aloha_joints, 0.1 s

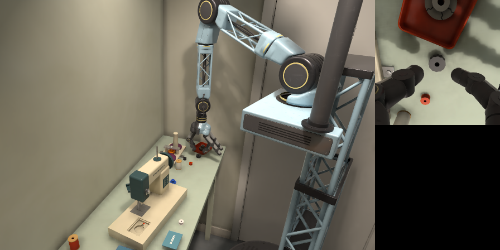R joints 9 62 -1 118 130 1 20, 561 -83 62, 1 0 -100, -93 -35 -1, 38, tips 0 -32 176, 30 123 159, 0 30 178, -30 125 157. Torso joints 766. Camera -188 999 817, 56 -72 -42, -78 -63 3
[0.158, 1.089, -0.011, 2.055, 2.265, 0.020, 0.351, 0.25, 0.000, -0.032, 0.176, 0.030, 0.123, 0.159, 0.000, 0.030, 0.178, -0.030, 0.125, 0.157, 0.766]

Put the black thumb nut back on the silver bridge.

[0.154, 1.094, -0.014, 2.051, 2.266, 0.023, 0.353, 0.25, 0.000, -0.032, 0.176, 0.030, 0.125, 0.156, 0.000, 0.030, 0.178, -0.030, 0.125, 0.157, 0.766]
